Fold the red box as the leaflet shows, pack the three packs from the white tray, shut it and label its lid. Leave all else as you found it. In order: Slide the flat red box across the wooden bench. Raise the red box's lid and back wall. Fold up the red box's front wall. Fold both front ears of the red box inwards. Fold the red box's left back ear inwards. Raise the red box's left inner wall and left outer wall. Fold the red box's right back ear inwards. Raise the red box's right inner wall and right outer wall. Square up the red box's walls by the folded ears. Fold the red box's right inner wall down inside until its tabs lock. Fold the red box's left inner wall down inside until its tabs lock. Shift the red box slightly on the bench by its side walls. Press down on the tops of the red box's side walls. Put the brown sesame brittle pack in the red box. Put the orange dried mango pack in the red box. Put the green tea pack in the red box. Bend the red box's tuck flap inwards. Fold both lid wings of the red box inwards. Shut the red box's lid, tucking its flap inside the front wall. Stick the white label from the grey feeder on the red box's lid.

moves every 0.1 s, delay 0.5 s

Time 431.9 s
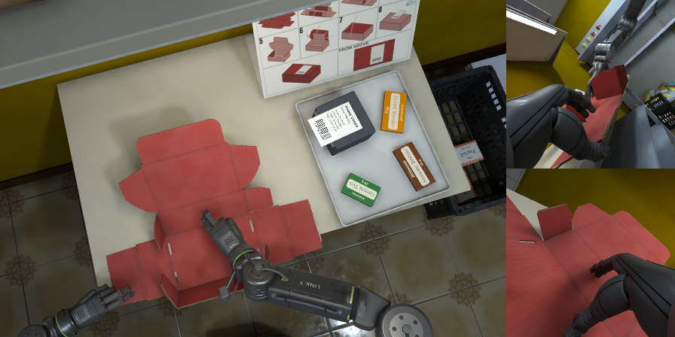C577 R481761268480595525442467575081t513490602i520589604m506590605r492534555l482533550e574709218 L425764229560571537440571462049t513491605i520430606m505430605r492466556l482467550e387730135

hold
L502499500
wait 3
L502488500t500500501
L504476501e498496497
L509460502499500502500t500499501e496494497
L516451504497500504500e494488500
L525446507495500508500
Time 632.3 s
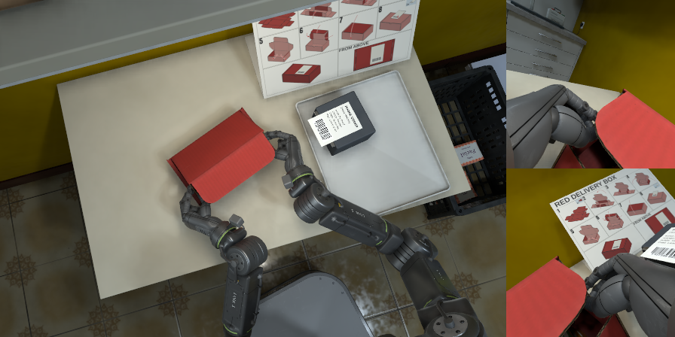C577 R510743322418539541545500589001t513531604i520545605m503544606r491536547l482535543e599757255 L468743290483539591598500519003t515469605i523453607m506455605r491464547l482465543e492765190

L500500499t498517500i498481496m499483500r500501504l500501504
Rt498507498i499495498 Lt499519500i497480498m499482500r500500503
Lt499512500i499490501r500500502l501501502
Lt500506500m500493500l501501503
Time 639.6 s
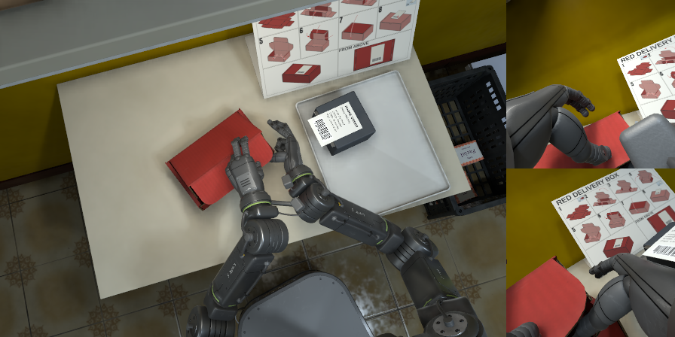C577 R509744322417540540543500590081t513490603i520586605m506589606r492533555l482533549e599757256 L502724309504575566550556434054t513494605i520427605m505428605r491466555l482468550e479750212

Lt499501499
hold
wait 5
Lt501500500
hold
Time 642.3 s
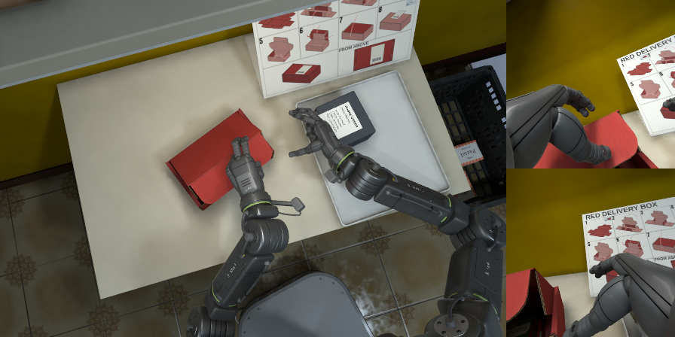C577 R527737325418555516500472596081t513490603i520587605m506589606r492533556l482533550e631735266 L502724309504575566550556434054t512494604i520427605m505428605r491466555l482468550e479750212

R486503516511481489500
R486503517511482489500 Lt500501501
R485503518511483488500e473474522
R484502518511483488500e470489518
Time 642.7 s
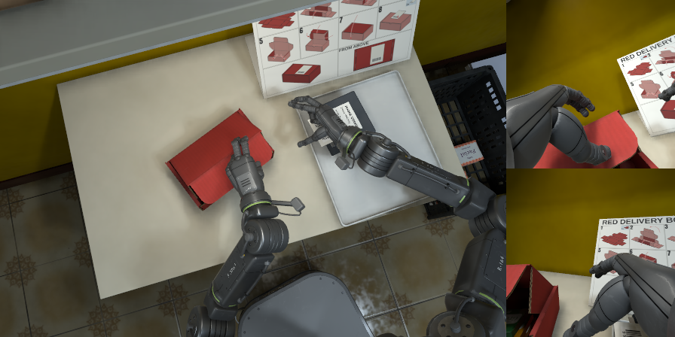C577 R529736331424565505474462589081t513490603i520587605m506589606r492533556l482533550e634719273 L502724309504575566550556434054t513494604i520427605m505428605r491466555l482468550e479750212

R483503516511482488500
R483504514511481489500
R483504513511481489500
R482504513511481489500 Lt499501499
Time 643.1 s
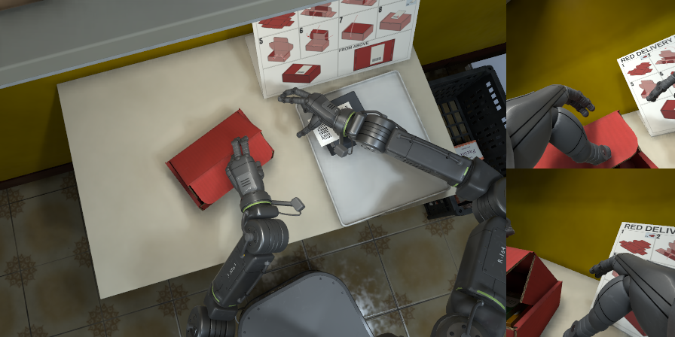C577 R525737336432574498451457576081t513490603i520588605m506589606r492533556l482533550e628708281 L502724309504575566550556434054t513494605i520427605m505428605r491466555l482468550e479750212

R482504514511481489500
R482505514511481489500
R483505514511482488500
R482506513511482488500
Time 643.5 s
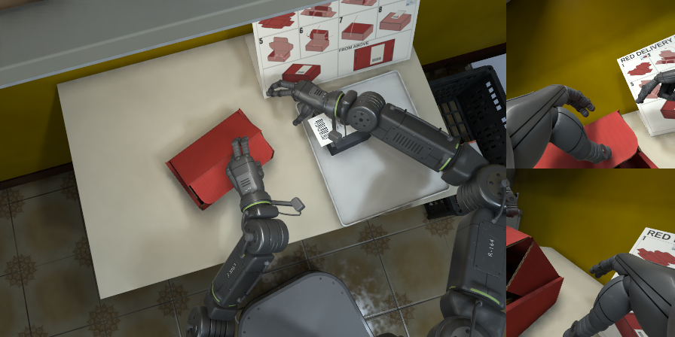C577 R520739342444582495432457559081t513490603i520588605m506589606r492533556l482533550e617710285 L502724309504575566550556434054t513494605i520427605m505428605r491466555l482468550e479750212

R481506513511482488500
R478508509511483489500
R470514501512486490500
R463521491512490492500
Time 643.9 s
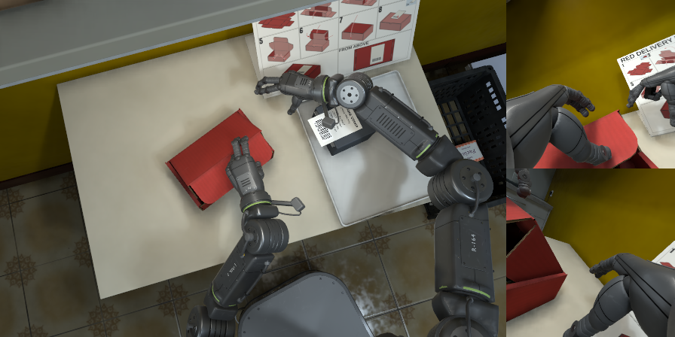C577 R515741347455589494416460537081t513490603i520588605m506589606r492533556l482533550e602711289 L502724309504575566550556434054t512494604i520427605m505428605r491466555l482468550e479750212

R459526481509494494500
R461527474504497496500
R473522471500497498500 Lt500500501
R486515472498497499500
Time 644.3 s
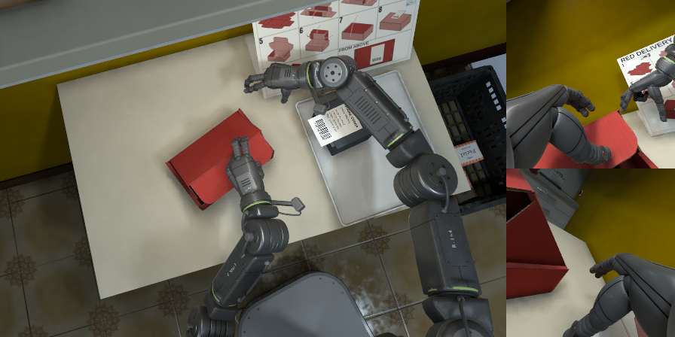C577 R509744352467595498406468515081t513490603i520588605m506589606r492533556l482533550e582707289 L502724309504575566550556434055t512495604i520427605m505428605r491466555l482468550e479750212

R496508480e511505501
R500503488
R501500494
hold
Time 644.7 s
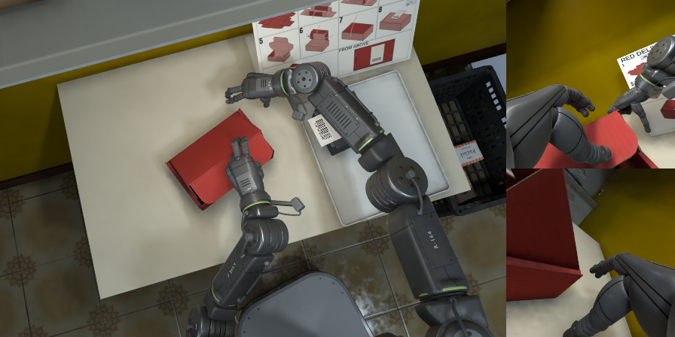C577 R496753347474596503404473505081t513490603i520588605m506589606r492533556l482533550e574710287 L502724309504575566550556434055t512495604i520427605m505428605r491466555l482468550e479750212

Lt500500499
hold
hold
hold
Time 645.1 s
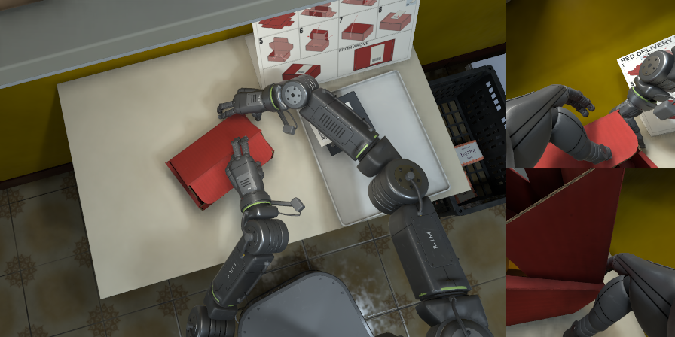C577 R494756341474597501403474503081t513490603i520588605m506589606r492533556l482533550e578712288 L502724309504575566550556434054t512494605i520427605m505428605r491466555l482468550e479750212

hold
Ri501502499
hold
R500499497 L499500499
R501499494 L495500501500499500500
R502499492 L492503502499498500500
R502499492500500500500 L492508503t500499500
Ri501503499 L493514504499499499500
L494517505t499498501
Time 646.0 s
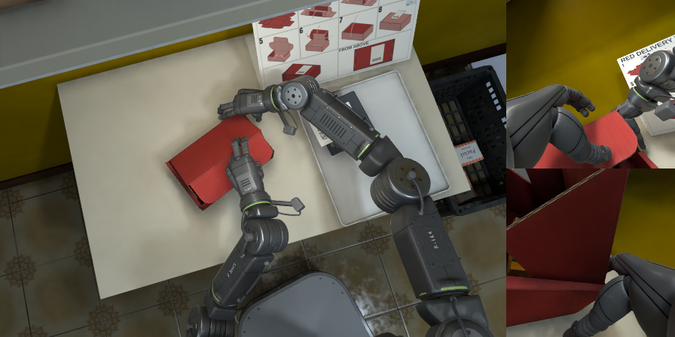C577 R494756341474597501403474503081t513490603i520588605m506589606r492533556l482533550e578712288 L501724309504575566550556434054t513494604i520427605m505428605r491466555l482468550e479750212

R500499498500500500500i502504498 L493518506499500499500
Ri502502499 L493518508
L492516509499500499500
Ri502500500 L491516511
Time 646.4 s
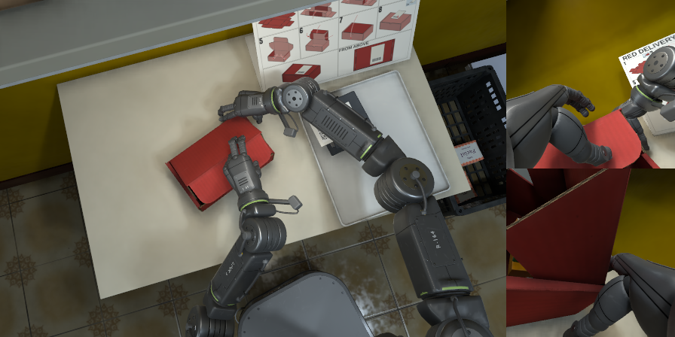C577 R495756339474597501403474503081t513490603i519588605m506589606r492533556l482533550e581712288 L500725310503576565551555434055t513495604i520427605m505428605r491466555l482468550e479750212

L492514511
Ri504498500 L494511508
Lt501493500r500500503
Ri505497501 Lt501491500
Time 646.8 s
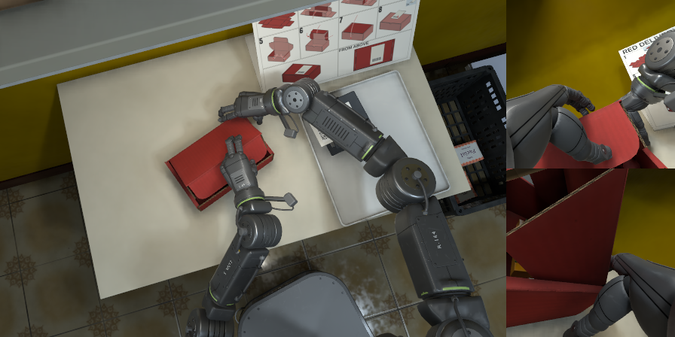C577 R495755339474597501404474504081t513490603i519591603m506589606r492533556l482533550e581712288 L498731312503576565551554434055t512495605i520427605m505428605r491467554l482468550e479751211

Ri505496501 Lt502490500r500499505
Lt502489500r500499506
Ri506496501 L498503503t502488500
Ri506496501 Lt502488500r500499507l500500501
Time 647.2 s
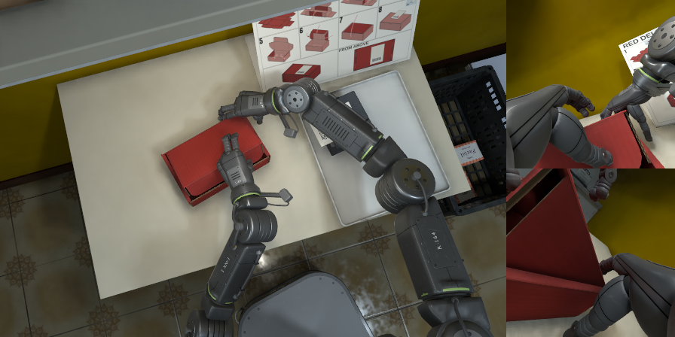C577 R495755339474597501404474505081t513490603i518592603m506589606r492533556l482533550e580712288 L496734314503577564552553433060t511500604i520427605m505428605r492467552l482468549e478751211

Ri506495501 Lt502488500
Ri506495501
Ri506495501 Lt502488500r499499507
R501502497501500500500i506495501 L497504501501502499500t501488500r499499507e493499498
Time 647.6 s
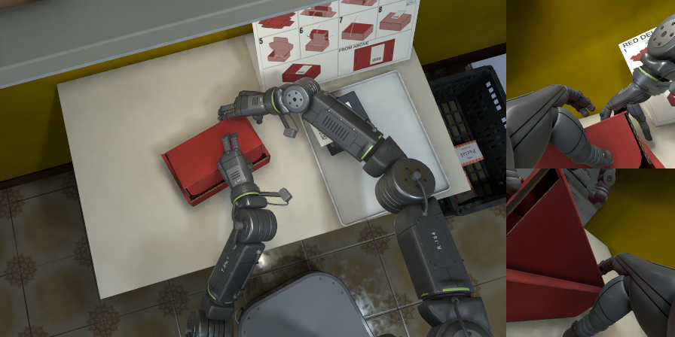C577 R495755339474597501404474505081t513490603i518591603m506589606r492533556l482533550e580712288 L496734314503577564552553433058t512498604i520427605m505428605r492466552l482468549e479751211

R501502496501506499500i506495501 L495508496502507500500t501487500r499499508e477498490
R502502494501510499500i506495501 L493510493502512501500e464496484
R502502494501509500500i505495501 L492506495502511500500r499499506e465492488
L493500499501507499500r500500503e473489497
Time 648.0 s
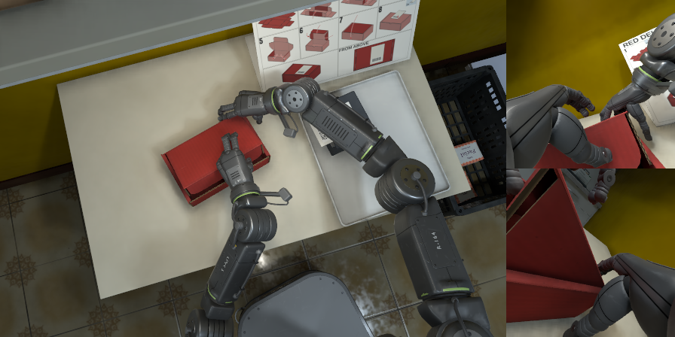C577 R495755339474597501404474505081t513490603i519590604m506589606r492533556l482533550e580712288 L496734314503577564552553433056t512496604i520427605m505428605r492466552l482468550e479751211

Ri502497500 L493496504500503499500r500501502e481487503
Ri502498500 L494496506499501499500t496490499r500502498e487487506
R501502498i501499500 L495497505t495490499
Lt494491499r500501498
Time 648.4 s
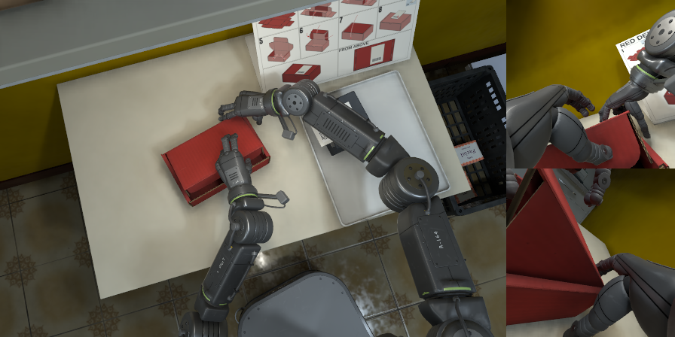C577 R495755339475597503404474512081t513490603i523588604m506589606r492533556l482533550e585711289 L495736313508577564546554430054t516493605i520427605m505428605r491465559l482467550e470750208

Ri500500499 Lr500500499
Ri500500499 Lt494493499r500500498
Ri500501499 Lt493493500
Ri500501499 Lt493494500r500500498
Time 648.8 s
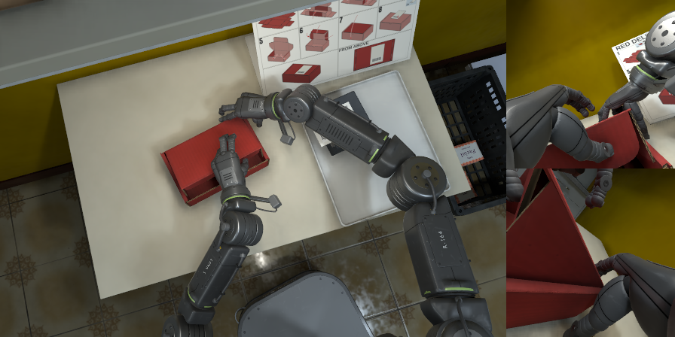C577 R495755338474596504405473516081t513490603i523588605m506589606r492533556l482533550e586711289 L494735314511577563544553428052t516492605i520427605m505428605r491467559l482467550e466746209

Ri500501499 Lr500500497
Ri500501499
Ri500502499 Lt495494499r501500498
Lt496494499
hold
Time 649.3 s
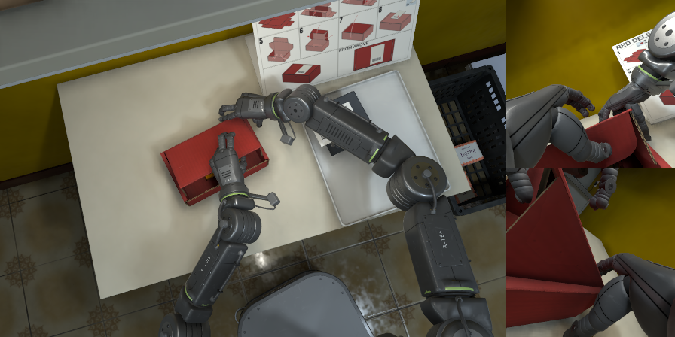C577 R495755338474596504405473515081t513490603i521589604m506589606r492533556l482533550e586711289 L493735314511577563544553427052t513492604i520427605m505428605r491466557l482467550e465746209

Lt497495500r500500499
Ri501502498 L498500499500501500500
L498502498497502498500
L497504498493503496500
L496505497490503495500
L495506497490503495500t498495500
L497507497
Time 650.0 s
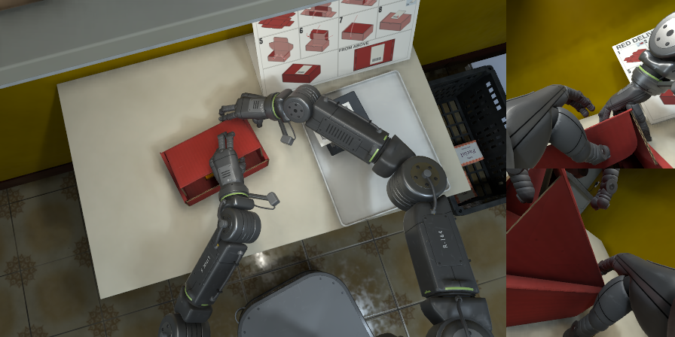C577 R495755338474596504405474515081t513490603i520590604m506589606r492533556l482533550e586711289 L493735314511577563544553427053t511493604i520427605m505428605r492466555l482468550e465746209

L499508496497502498500t498495500r499501501
Ri501502498 L500508496
L500508495t498495500
L501509495500500499500t499495499r500501502
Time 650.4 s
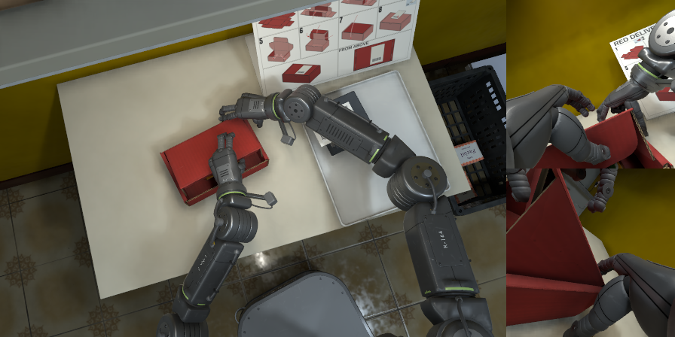C577 R495755338474596504405474515081t513490603i520591604m506589606r492533556l482533550e586711289 L493736314516580558544547423053t511493605i520427605m505428605r492465554l482468550e464744210

L501509494
L501508494499500499500
L501507495497500498500t500494500
L502504495492500496500
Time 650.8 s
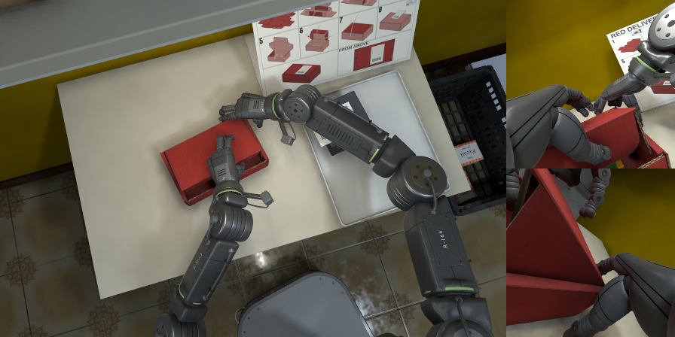C577 R495755338474596504405474515081t513490603i520591604m506589606r492533556l482533550e586711289 L493738313519583552543540419054t511494605i520427605m505428605r491466554l482468550e463744209

Ri501501499 L502500495488500493500e498491510
Ri501501499 L502497495485500492500e493483514
L502496494484500491500t501494500e489478515
L503499494483500490500e487475515
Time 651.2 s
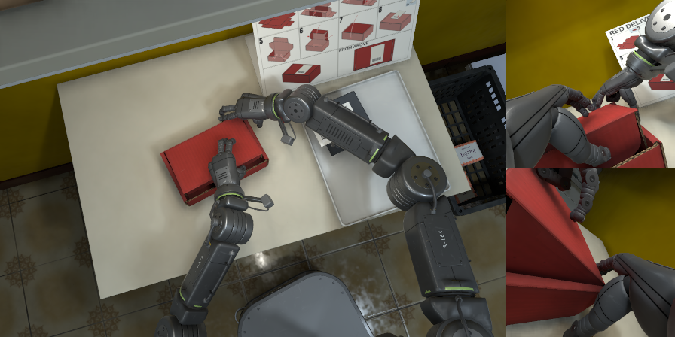C577 R495755338474596504405474515081t513490603i520591604m506589606r492533556l482533550e586711289 L493741311520583551544539419055t511495604i520427605m505428605r491466556l482468550e463746208

Ri501502498 L504501493483500491500t501497500m499505500e487476513
L504505492487500493500t501500501m499507500r500499499e489482507
Ri500503499 L504508491t501502500m499508499e491490501
Ri499501500 L503510492498500499500t501504500m499508499e492496496
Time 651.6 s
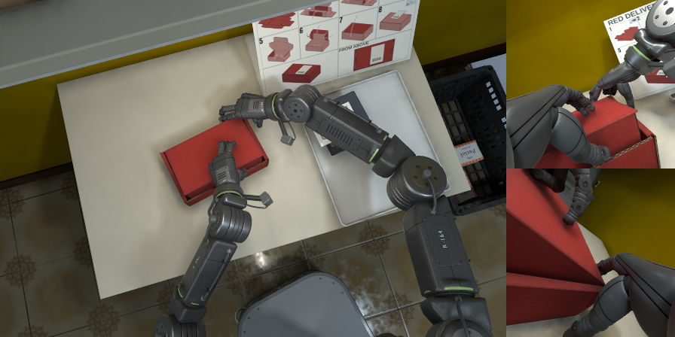C577 R495755338474596504405474515081t513490603i520590604m506589606r492533556l482533550e586711289 L494741309526588540546525415054t511493604i520427605m506424605r491467556l482468550e462741211

Ri499500500 L503510493t500504500m499508500e492499495
L502509495501500501500e493498496
L501508497e494497498
Le496497499
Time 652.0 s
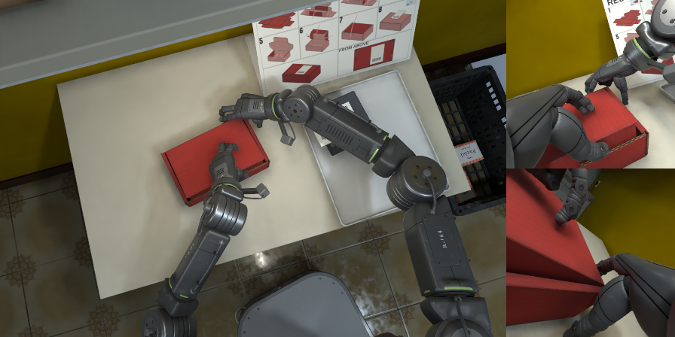C577 R495756338474597504405474515081t513490603i521589604m506589606r492533556l482533550e586711289 L495742307534590527548508412052t512489604i520427605m506423605r491467556l482468550e458736214

hold
Lm500502500
hold
Lm499501500
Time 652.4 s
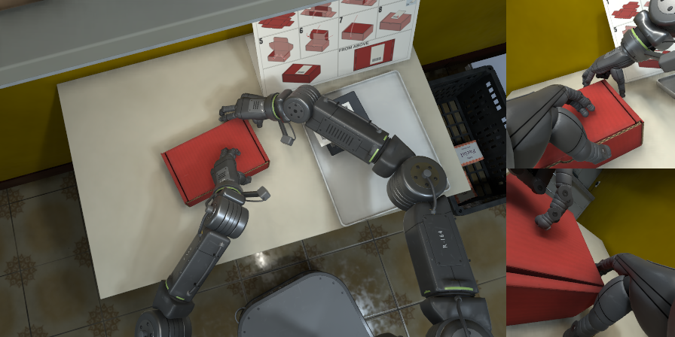C577 R495756338474597504405474515081t513490603i520590604m506589606r492533556l482533550e587711289 L496745305534590526548507412053t513494605i520427605m505429605r492466555l482468550e455735212

hold
Lm499500501
Lm499500501
Lm499499501
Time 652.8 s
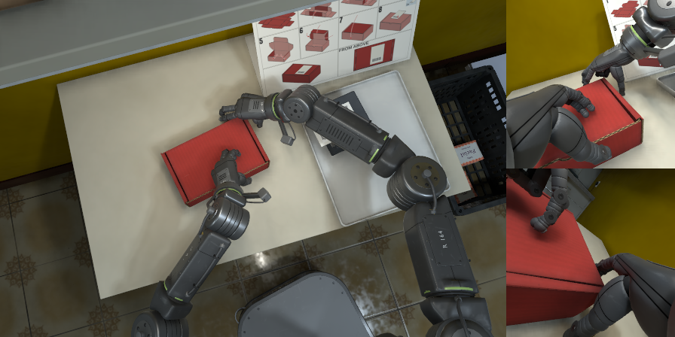C577 R495756338474597504405474515081t513490603i520590604m506589606r492533556l482533550e587711289 L496746305534590526548507412053t513494605i520427605m505429605r492466555l482468550e455734212

hold
Lm499499501
hold
Lm499498501
hold
hold
Lm499497501
hold
hold
Lm499496501
hold
hold
Lm499495501
hold
hold
hold
Lm499495501
Lm499494501
hold
hold
hold
hold
Lm499493501
hold
hold
Lm500494501
hold
hold
hold
hold
hold
hold
hold
Lm499495500
hold
hold
Lm499496501
hold
hold
Lm499497501
hold
hold
hold
Lm499498501
hold
hold
hold
Lm499498501
hold
Lm499499501
hold
hold
hold
hold
Lm499499501
hold
hold
hold
Lm499500500
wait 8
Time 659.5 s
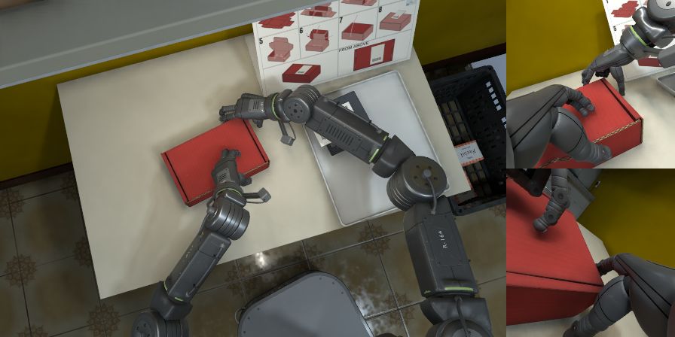C577 R495756338474597504405474515081t513490603i520589604m506589606r492533556l482533550e586711289 L496746305534590526548507412054t513494605i520427605m505427605r492466555l482468550e455734212

Lm499501501
hold
Rt500503501i500496501m500499500 Li500501500
R503490504t500512501i500491501m500494499 L501493500500501500500t500494500i500507500m500507500e497493503
R508477510t500517502i500486501m500489500 L502481500501502500500t500489500i500512500m500512500e492483506
R514461513t500514501i500488500m500489500 L506472502504505502500t500489500e488475508
R520450511t499512500i500489500m500488500 L510468503508509504500t500494499i500503500m500503499l500500499e487471508
R527446505500501499500t500510500i500489500m500488500 L514473504510512506500t500501500i500501500m500501500e490477506
R535448498499502498500t500511500i500488500m500488500 L515479505512515507500t500498500i500501500m500502500e493485503
R542459487499504497500t500510500i500489500m500488500 L516486505513516507500t501488498i499507499m500507499r500500499
R548472477498506496500t500503500i500495500m500493500 L516490506513516507500t500499500i500501500m500501500r500501500
R552484469498508495500t500503500i500496500m500495500 L517493506513516507500t500501500m500499500r500500501l501500501
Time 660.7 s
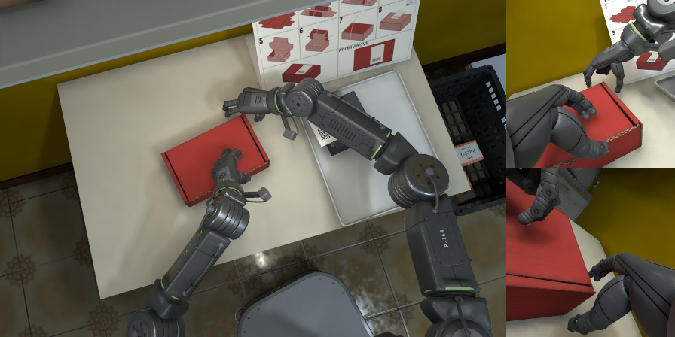C577 R498748342474597504405474515058t513505605i520575605m506578605r492533556l482533550e589707290 L497741306534590527545510411034t513484605i520438605m505438605r492466555l482468550e451728214

R554490464497508495500t500504499i500497499m500498499 L517494506513516507500m500498501r500500501
R555493463497508495500t500500499i500499500m500499500 L516495506513515507500
R554493462497508495500t500505499i500497500m500497500 L516495505514515507500
R554493462497508494500t501513497i499494499m499493498r500501498l500500498 L516495505514516507500
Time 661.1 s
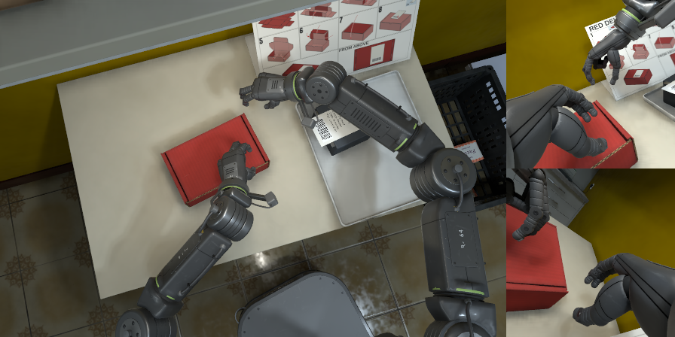C577 R507734342476597504405475517035t513516605i520562605m506565605r492533556l482533550e598700291 L501734308531589532531522408029t513481604i520440605m505440605r492466555l482468550e450724215

R554493462497508494500t500499500i501500500m499500500r500501500l501500500 L516495505513516507500
R554493463497508494500t500497501i500502500m500501500 L515495506513516507500
R554493463497509494500r500500501l500500501 L515496506513515507500
R553493463497509494500 L515496506513515507500
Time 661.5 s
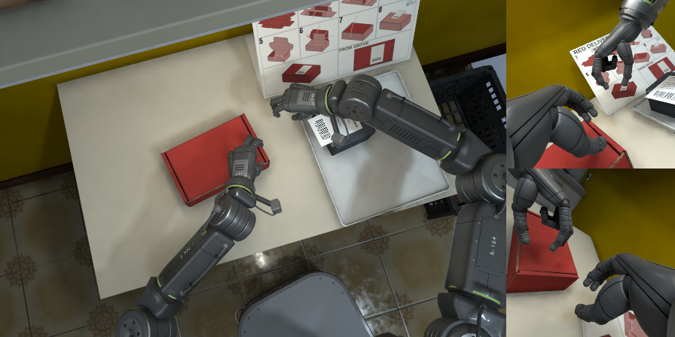C577 R527729331482598505406481527027t513520604i520558605m506560605r492533556l482533550e623696285 L507732311530586540510539408030t513482604i520439605m505439606r492466556l482468550e450724215

R553493463497509494500t500499500i500501500 L516496506513516507500
R553494463497508494500 L516496506513516507500
R553494463497508494500 L516498506513516507500
R551494465497508494500 L516500506513516507500
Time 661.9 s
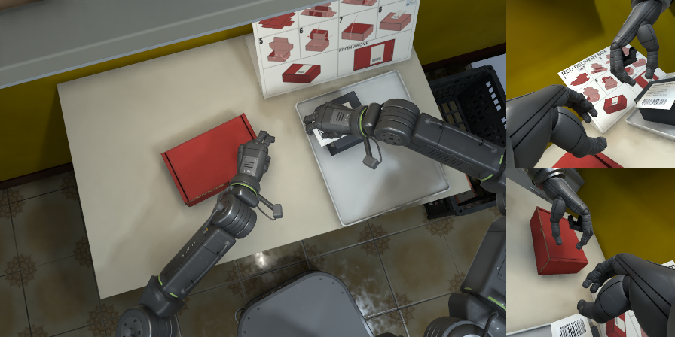C577 R543727320487599504407486535022t513523604i520557605m505558605r492534555l482533550e636694278 L512731313531583546492551414030t513482604i520439605m505439606r492466556l482468550e450723216

R548494467497507495500 L517502506513516507500
R535495475497505496500 L517505507513515507500
R520497485 L518508508513515507500
L519513509513515507500
